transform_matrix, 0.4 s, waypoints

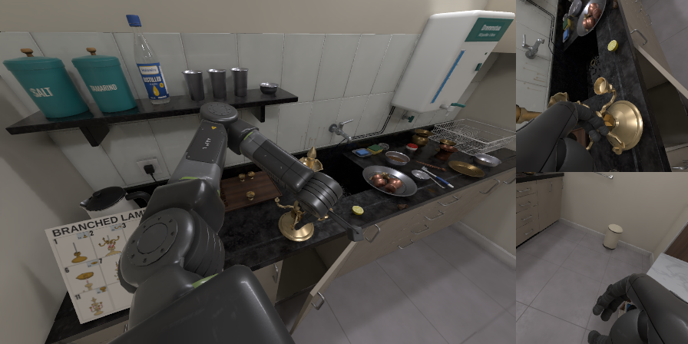R 96 -733 221, 9 32 -94, 96 -27 0, 19, tips 15 30 124, 23 64 125, 7 64 125, -10 40 66, -22 39 59. L 335 272 209, -21 25 -94, -96 -24 15, 46, tips 15 -16 124, 24 -77 125, 6 -77 125, -10 -40 66, -21 -39 59. Base. Head 57 38. Camera 36 70 666, 43 66 -61, 84 -54 0
right matrix: 0.257 0.962 0.092 0.096 0.907 -0.273 0.319 -0.733 0.333 0.002 -0.943 0.221; gripper: 0.019; thumb: 0.015 0.030 0.124; index: 0.023 0.064 0.125; middle: 0.007 0.064 0.125; ring: -0.010 0.040 0.066; little: -0.022 0.039 0.059
left matrix: 0.189 -0.959 -0.212 0.335 -0.938 -0.240 0.251 0.272 -0.292 0.151 -0.944 0.209; gripper: 0.046; thumb: 0.015 -0.016 0.124; index: 0.024 -0.077 0.125; middle: 0.006 -0.077 0.125; ring: -0.010 -0.040 0.066; little: -0.021 -0.039 0.059
base: 0.000 0.000 0.000
head: 0.998 0.663

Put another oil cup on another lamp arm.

right matrix: 0.258 0.962 0.093 0.096 0.908 -0.274 0.318 -0.732 0.331 0.002 -0.943 0.221; index: 0.023 0.063 0.125; middle: 0.006 0.064 0.125; ring: -0.010 0.040 0.065
left matrix: 0.563 -0.767 -0.308 0.277 -0.797 -0.603 0.042 0.389 -0.218 0.222 -0.950 0.164; ring: -0.010 -0.041 0.066
